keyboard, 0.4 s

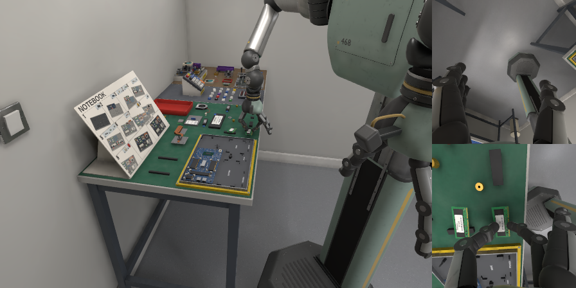R 161 593 1109, 0 100 0, 98 0 -19, 12, tips 0 -18 144, 23 90 139, 0 12 145, -23 88 140. L 238 261 284, 0 100 0, -34 0 94, 126, tips 0 76 145, 23 -74 147, 0 -74 147, -23 -74 147. Base. Camera 620, 0 52 85, 100 0 0

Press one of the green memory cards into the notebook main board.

R> d1 r35 x12 index 0 -1 0 ring 0 -7 3
